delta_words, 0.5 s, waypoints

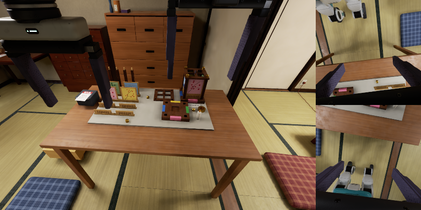R 98 130 273, 0 100 0, 100 0 -5, 128. L -187 189 246, 0 100 0, -100 0 5, 128. Base. Head 3 39. Camera 631, 0 63 77, 100 0 0

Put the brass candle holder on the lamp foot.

R away 1 L away 1 tipaway 0 B593502525
